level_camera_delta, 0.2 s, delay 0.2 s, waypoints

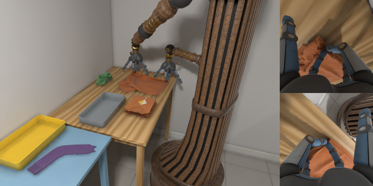R 259 751 1678, -1 100 0, -41 0 -91, 0, tips 0 -10 174, 129 0 171, 0 8 173, -125 0 173. L -28 722 1808, 0 100 0, 33 0 94, 1, tips 0 11 176, 129 0 171, -1 -9 174, -116 0 177. Base. Camera 1580, 1 47 88, 100 -2 0

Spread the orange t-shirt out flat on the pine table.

R500500501500500500500t500516490i501500500m500477482r500500500 L500501501500500500499t500494497i500500500m501507496r500500500 B500500500
